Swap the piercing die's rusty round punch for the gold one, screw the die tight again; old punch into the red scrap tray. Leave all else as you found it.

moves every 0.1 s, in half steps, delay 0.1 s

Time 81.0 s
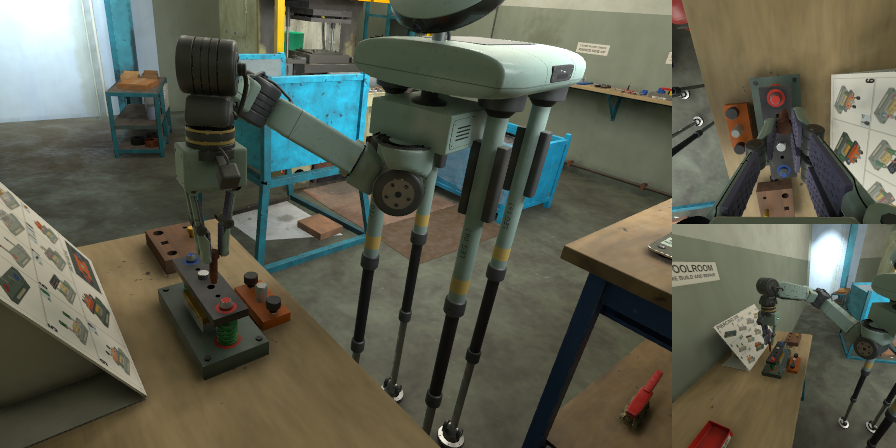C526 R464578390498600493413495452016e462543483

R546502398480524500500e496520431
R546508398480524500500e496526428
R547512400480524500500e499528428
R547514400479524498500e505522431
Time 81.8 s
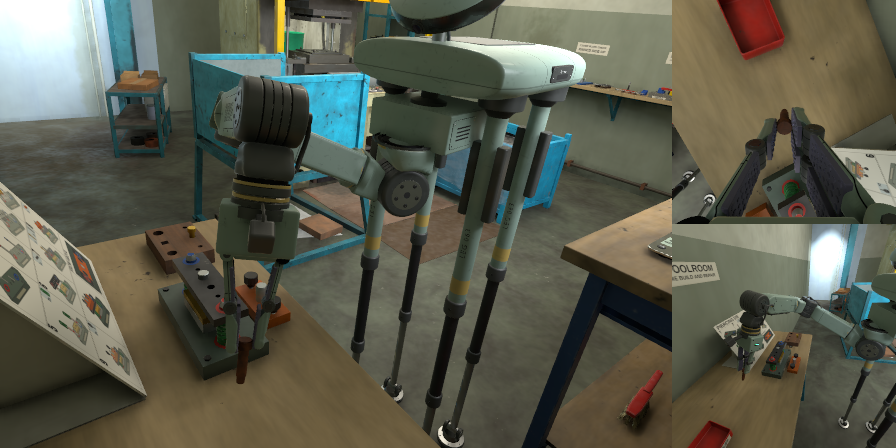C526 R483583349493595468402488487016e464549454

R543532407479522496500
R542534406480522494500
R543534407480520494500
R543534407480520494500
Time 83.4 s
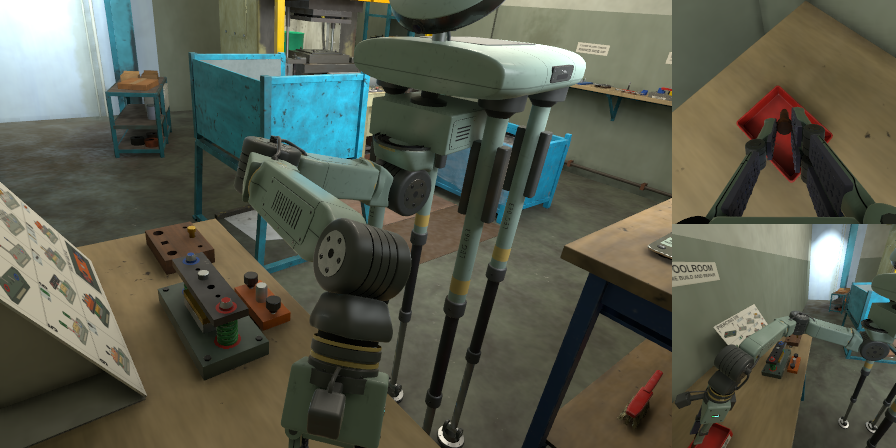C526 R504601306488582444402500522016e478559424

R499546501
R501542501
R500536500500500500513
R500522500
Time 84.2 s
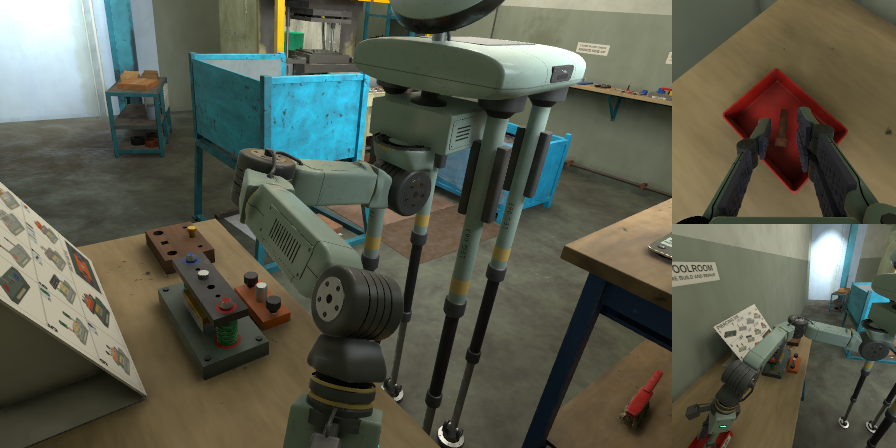C526 R504612306488582444402500522029e476565424

hold
R500476500
R499450501
R499428507
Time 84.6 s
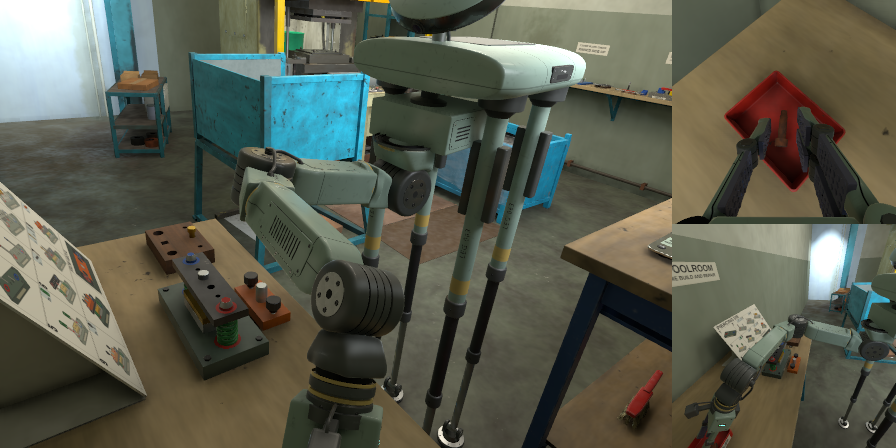C526 R504609306488582444402500522029e476564424

R494424517501498501500
R486436542506496503500
R477458568510492504500
R468476590511490506500
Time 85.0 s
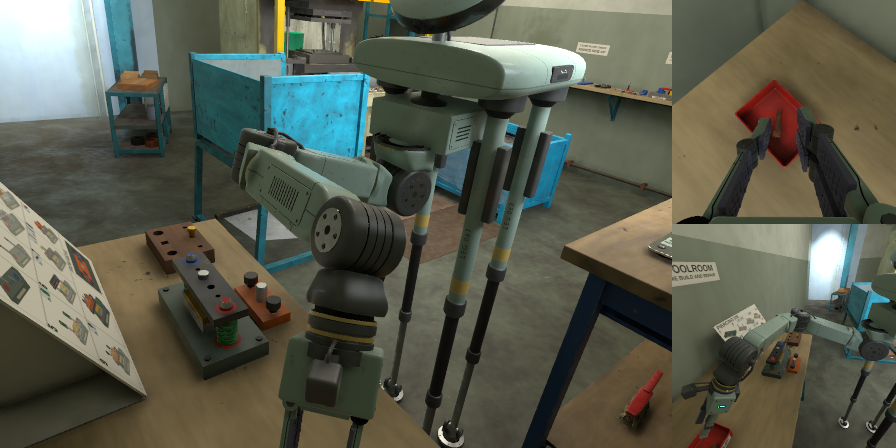C526 R502595312488583446402498520029e476557427

R465486604513488504500
R465490607513486504500e454494585
R464492609513486504500
R462492610516486504500
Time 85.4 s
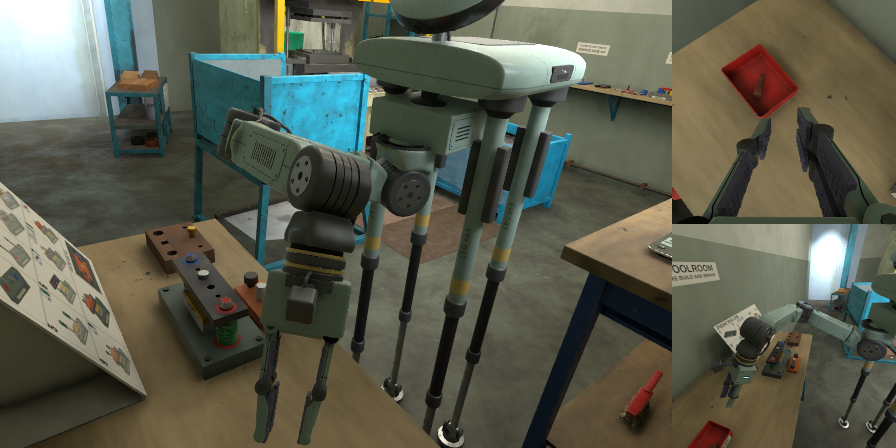C526 R495592333489586451401493510029e467553443

R462492613516486504500
R465492610514486503500
R464492609514486503500
R462490610514486503500
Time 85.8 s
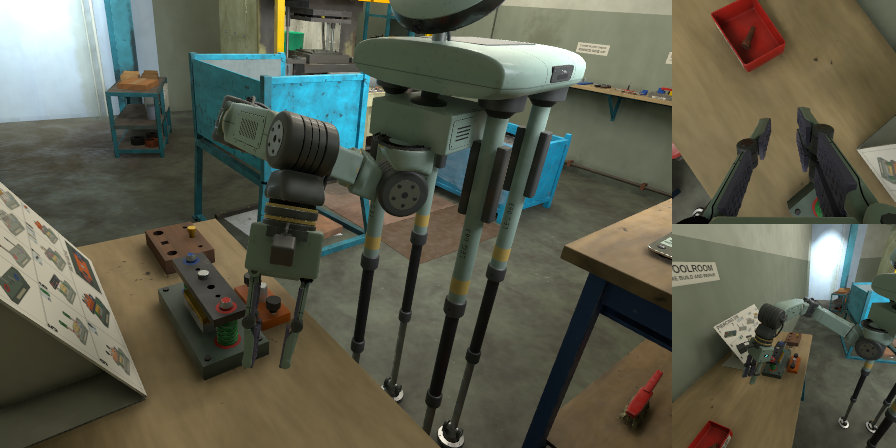C526 R487590356491590458401490500029e460552462

R464490609514486503500
R462492610514486503500
R464492609514486503500
R462494607514486503500e498520583
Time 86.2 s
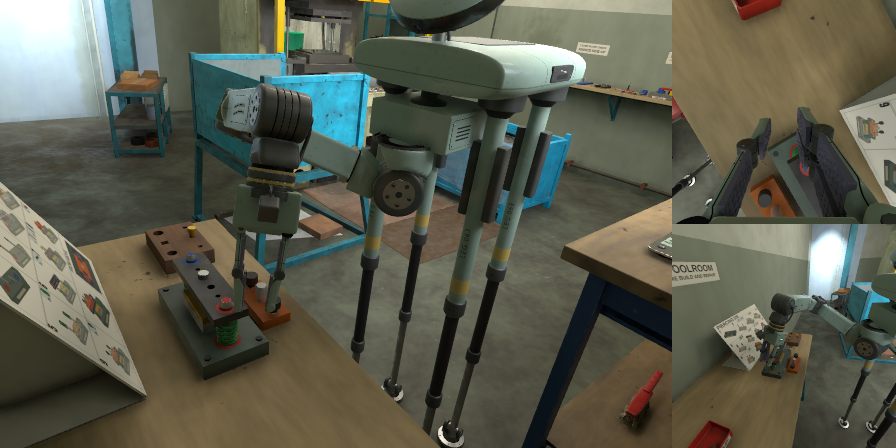C526 R480587379492593465401488489029e458553481

R461496609514486500500
R457498607514486500500
R454500607514484500500
R451504607513484502500
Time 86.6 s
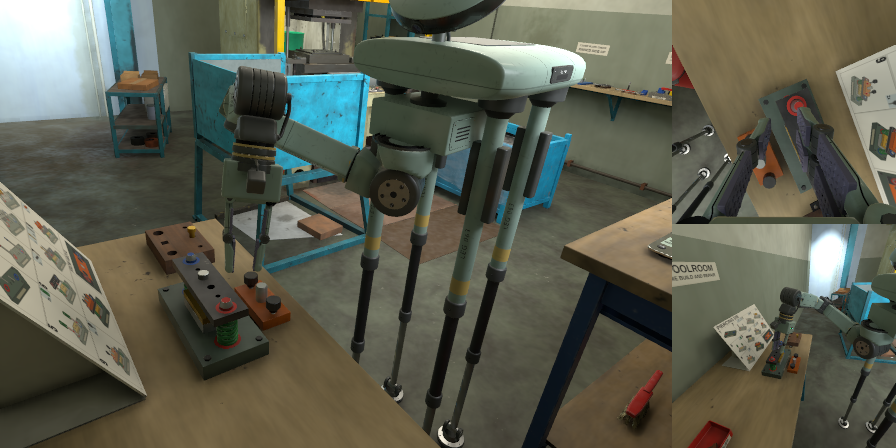C526 R471586401494596473403488478029e458557499

R451508604513486502500
R448510604514486500500e532500584
R447514600514484500500e539488579
R444516600514484500500e546482578
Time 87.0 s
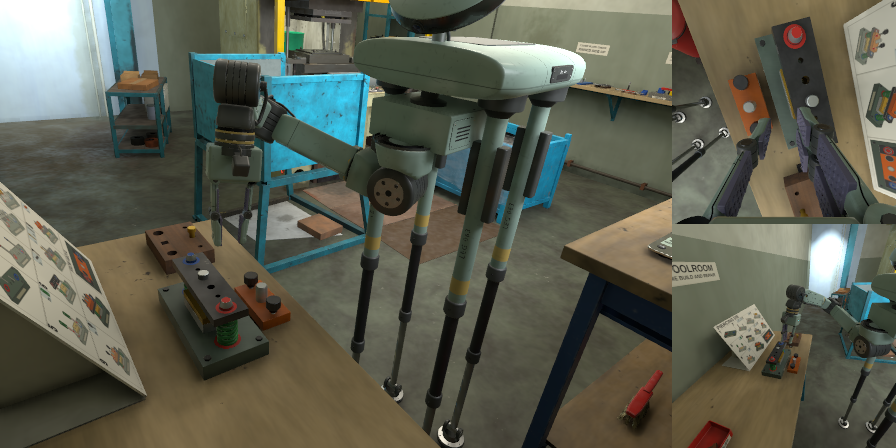C526 R461588423496598481406490466029e462561517

R443518596511486500500e541496567
R441522594511486500500e541494558
R439524594511486500500e539492551
R437526593511486500500e534498543
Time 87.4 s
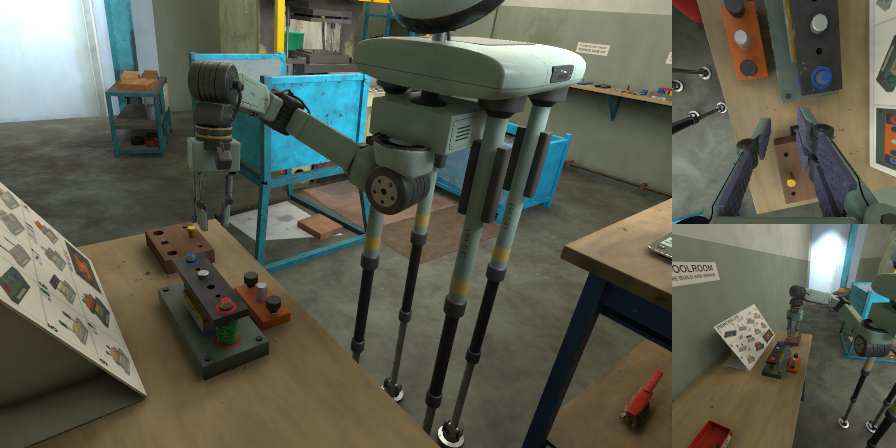C526 R449592443498599488411493455029e472560532

R437526590511486500500e535488536
R440528584511486500500e530488527
R441524580511488500500
R451520568508490500500
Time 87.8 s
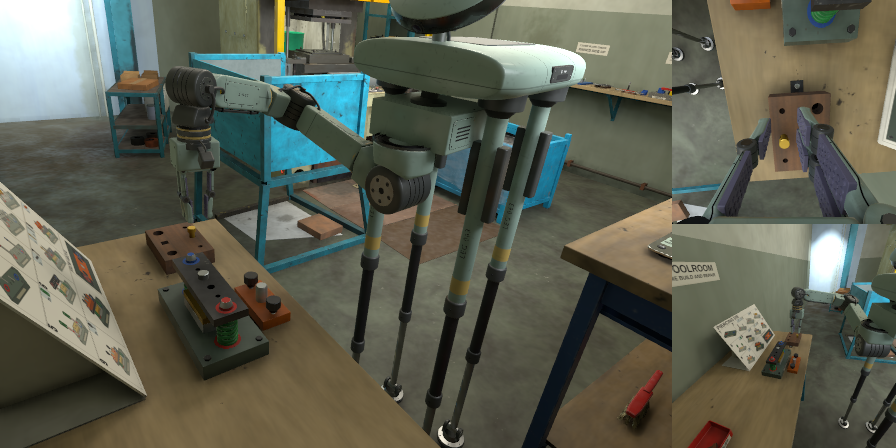C526 R436597462500600496416497446029e479558540

R463518553507492499500e510498510
R480510528e508492506
Re504488499
R500500500501500501500
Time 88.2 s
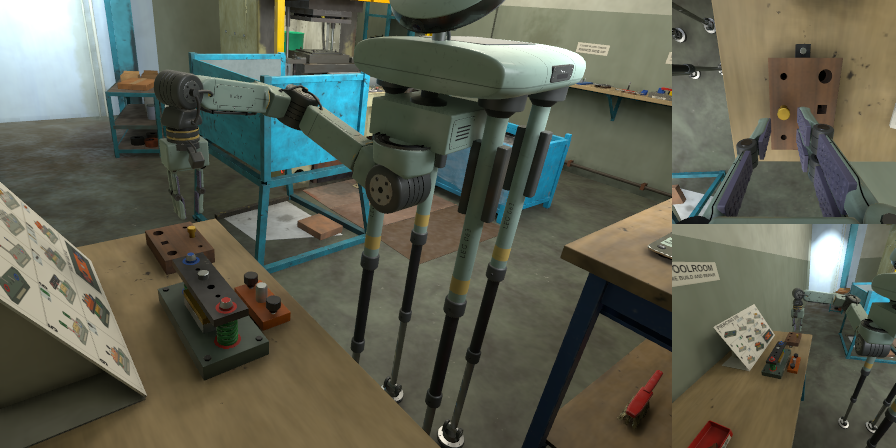C526 R429600471501600499418500442029e481559543

hold
R500502500
R500514500
R501528499
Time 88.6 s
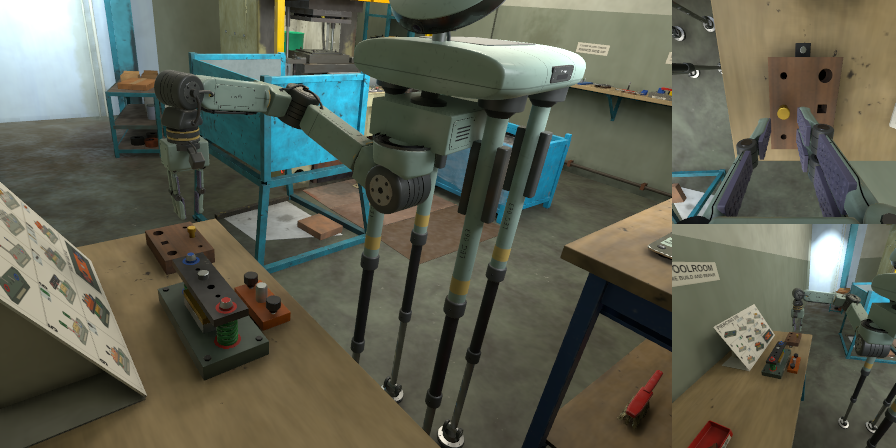C526 R429601471500600500418500442029e481558543

R500538500
R500538500
R500534500
R500526500
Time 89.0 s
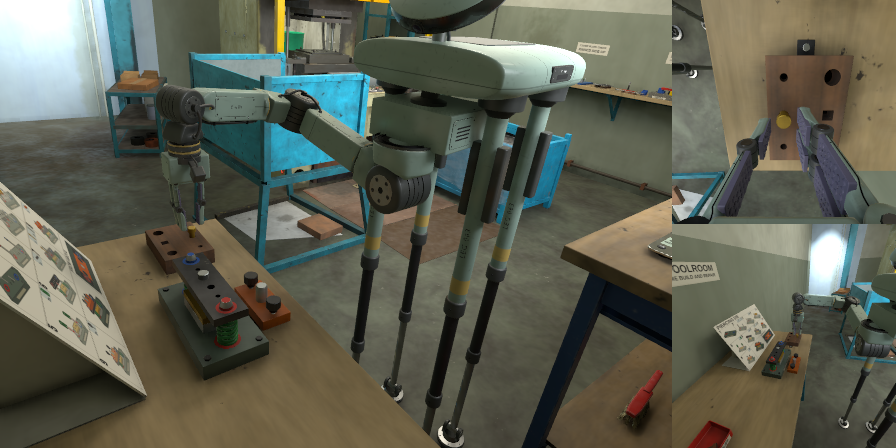C526 R429608471500600500418500442029e481561544

R500514500
hold
hold
R500500500500498500483
hold
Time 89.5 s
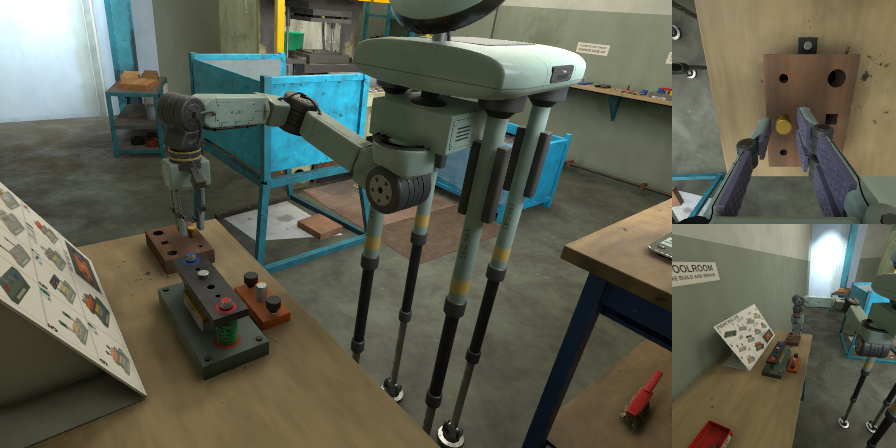C526 R429611471500600500418500442029e481563544

R500500500500500500500
hold
hold
hold
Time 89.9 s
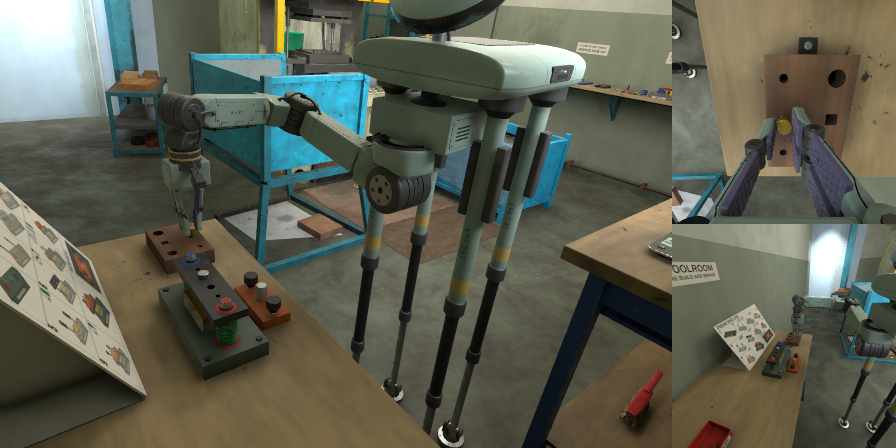C526 R429611471500600500419500442017e481563544

hold
hold
R500478500
R500452500
R501428496
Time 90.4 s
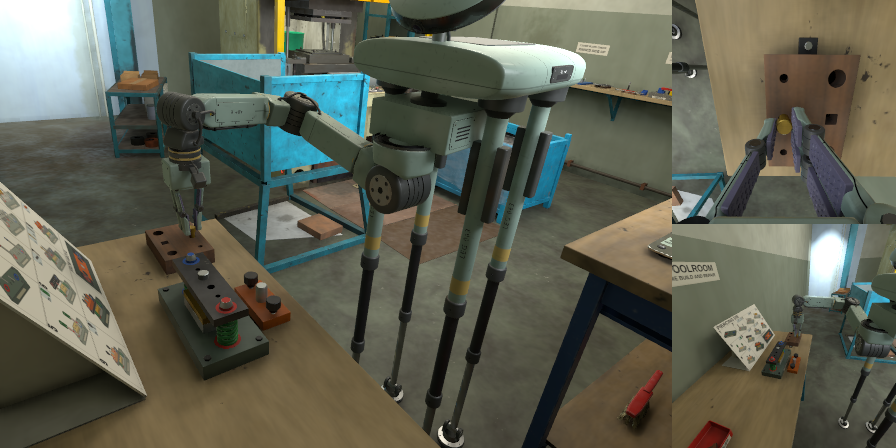C526 R429610471500600500419500442016e481562544

R503416492
R509412477
R517418461
R526438435
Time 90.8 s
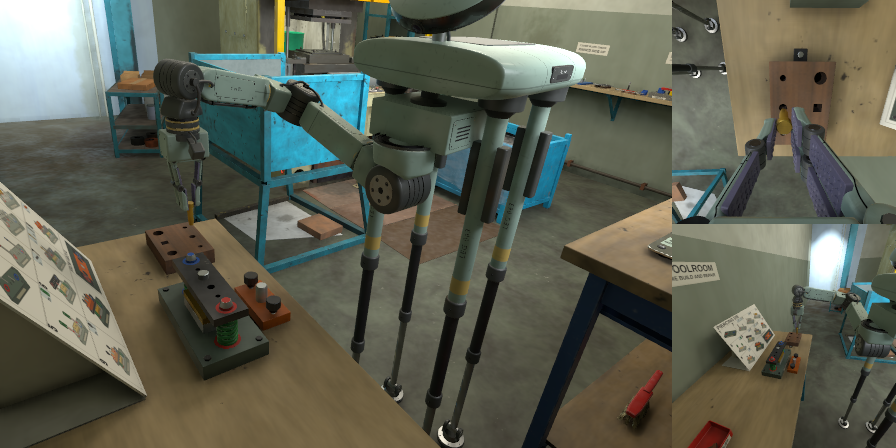C526 R430593469500600500419500442016e481554540

R533460417
R540478404e465482445
R542490403e462492442
R542498400e459500436
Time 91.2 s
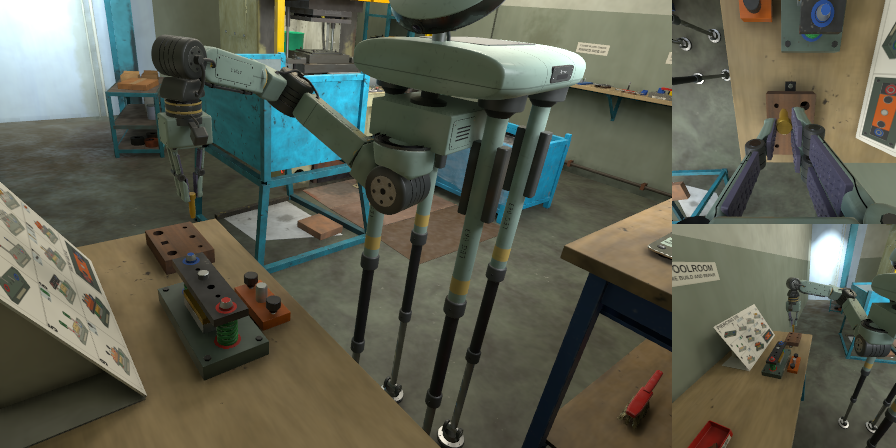C526 R437583453500600500419500442016e476547530

R542498400e464496432
R542496400
R540496401
R542498400
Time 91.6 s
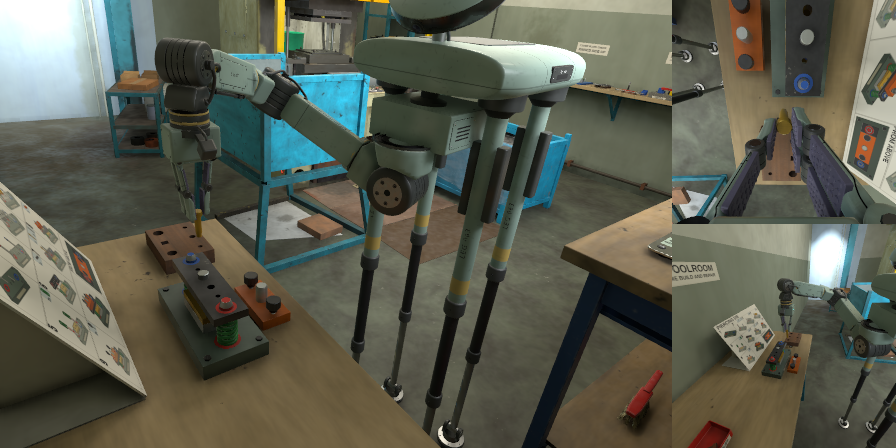C526 R446582432500600501419500442016e468546516

R542498400
R539500411
R532502424
R522514445e485512450
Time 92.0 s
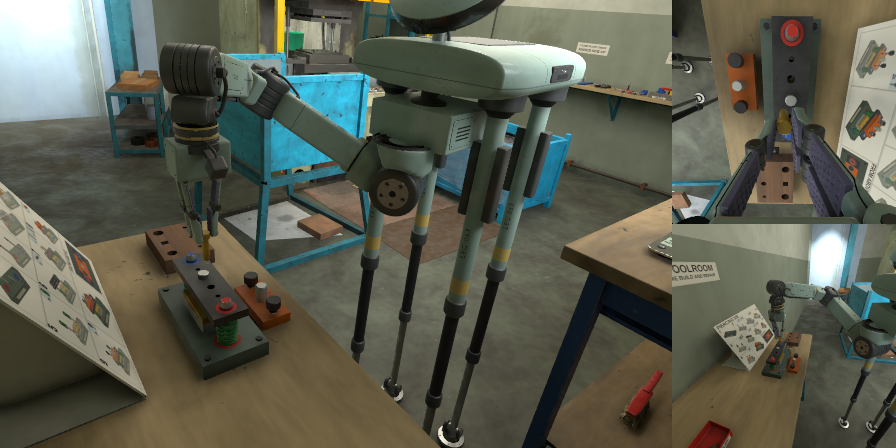C526 R454582412500600501419501442016e464542498

R514524466e479534470
R506520486e483530486
R501506496
hold
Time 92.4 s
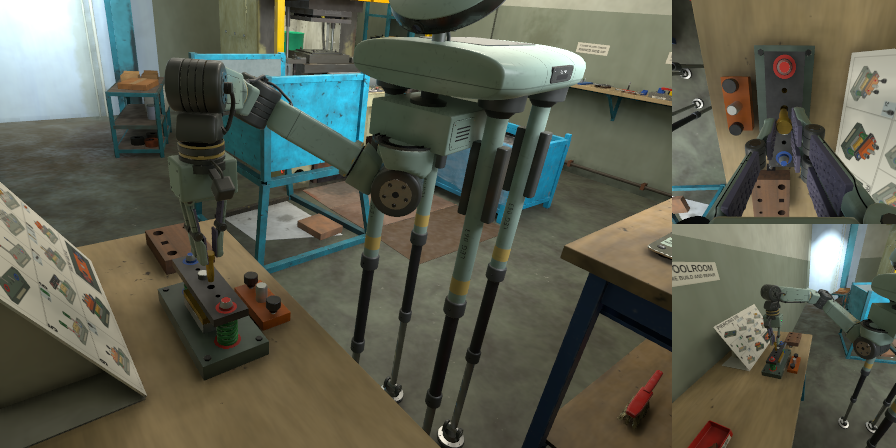C526 R458586403500600500419500442016e461546491

hold
R499508501
R499516501
R500520500
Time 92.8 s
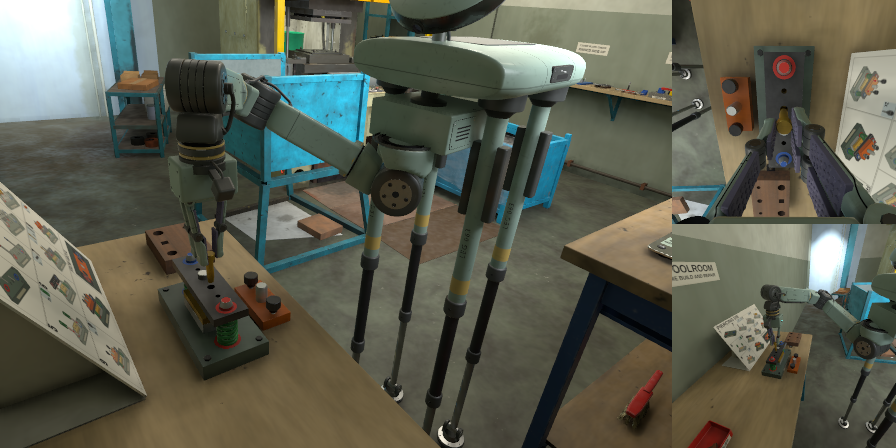C526 R458586403500600500419500442016e461547491

R500522500
R500524500
R499526501
R500530500
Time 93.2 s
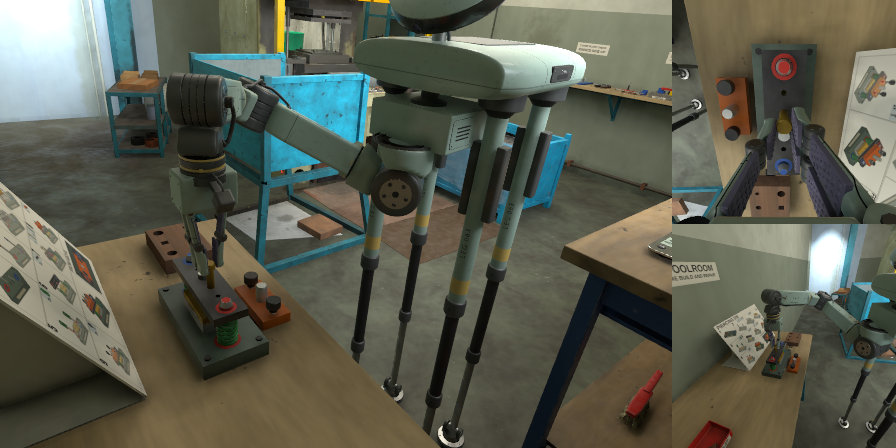C526 R458591403500600500419500442016e460549492

R500532500
R501530501
R501528501
hold
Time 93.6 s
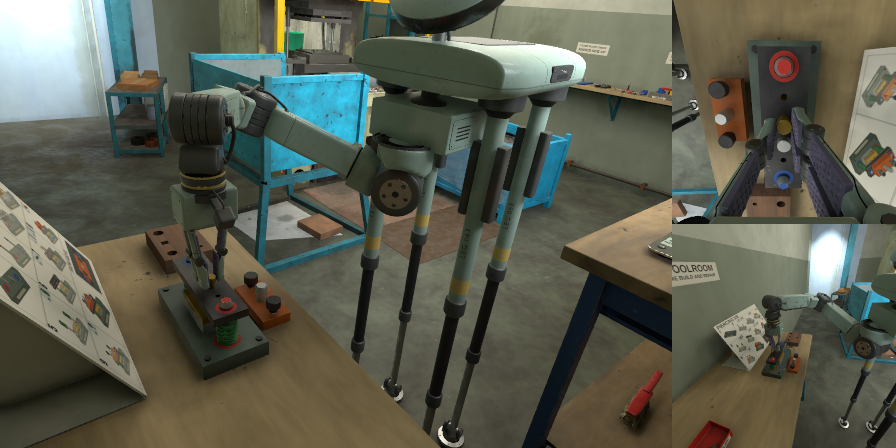C526 R458597403500600500419500442016e459551492

R500506500
hold
hold
R500502500500500500510
hold
